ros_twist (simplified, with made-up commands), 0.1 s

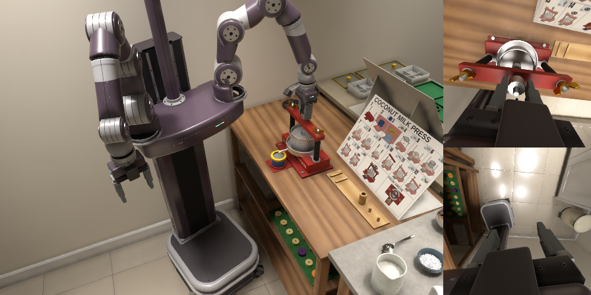R 281 -319 1098, 1 0 -100, -1 -100 0, 78. L 225 435 994, 0 0 -100, 95 -32 0, 37. Base. Camera 1081 -462 1831, -68 38 -63, 56 82 -11

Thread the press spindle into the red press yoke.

right_twist: {linear: {x: -0.006, y: -0.001, z: 0.001}, angular: {x: 0.00, y: 0.00, z: 0.00}}
right_gripper: {position: 0.078}
left_twist: {linear: {x: 0.024, y: 0.073, z: -0.003}, angular: {x: 0.00, y: 0.00, z: 0.00}}
left_gripper: {position: 0.037}
cmd_vel: {linear: {x: 0.000, y: 0.000}, angular: {z: 0.00}}
